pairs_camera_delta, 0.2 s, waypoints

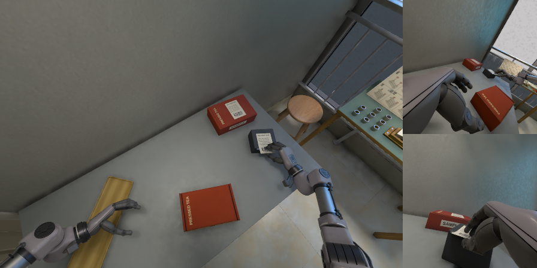R 332 83 877, -53 -17 83, -4 -97 -23, 12, tips 15 33 125, 22 60 126, 5 60 126, -12 65 122, -31 60 110. L -252 312 641, 85 36 38, -17 88 -44, 70, tips 15 -5 125, 24 -89 126, 5 -90 126, -15 -89 122, -36 -87 110. Base. Head 0 63. Camera 905, 0 -45 -89

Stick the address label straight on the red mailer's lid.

R: position x=+0 y=+1 z=+1 rotation rx=+0.0 ry=+0.1 rz=-0.1 grip=-12 thumb thumb_x=+0 thumb_y=+7 thumb_z=+0 index index_x=-1 index_y=-8 index_z=+0 middle middle_x=+0 middle_y=-2 middle_z=-1 ring ring_x=+0 ring_y=-1 ring_z=-1 little little_x=+1 little_y=-6 little_z=+0 | L: position x=+0 y=+0 z=+0 grip=+1 thumb thumb_x=+0 thumb_y=+0 thumb_z=+0 index index_x=+0 index_y=+1 index_z=+0 middle middle_x=+0 middle_y=+0 middle_z=+0 ring ring_x=+0 ring_y=+1 ring_z=+0 little little_x=+0 little_y=-2 little_z=-1 | base forward=+0 left=+0 turn_left=+0.0 | head pan=+0.5 tilt=+0.0
